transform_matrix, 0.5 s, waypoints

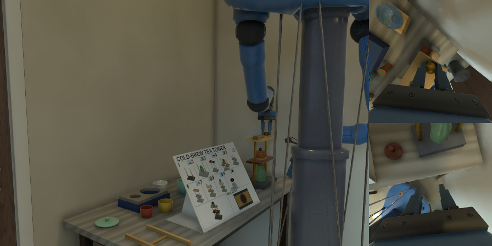R 348 -21 115, 36 26 -89, 80 -58 16, 44. L 604 68 271, 0 0 -100, -6 -100 0, 25. Base. Camera -1254 347 531, 99 9 -11, 9 -100 0
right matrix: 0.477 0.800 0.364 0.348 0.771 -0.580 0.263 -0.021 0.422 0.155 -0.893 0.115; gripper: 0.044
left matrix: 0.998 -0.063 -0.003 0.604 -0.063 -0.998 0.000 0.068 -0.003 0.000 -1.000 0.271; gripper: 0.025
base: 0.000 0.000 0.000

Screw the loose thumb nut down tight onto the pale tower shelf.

left matrix: 0.998 -0.062 -0.002 0.604 -0.062 -0.998 0.001 0.068 -0.002 -0.001 -1.000 0.271; gripper: 0.035
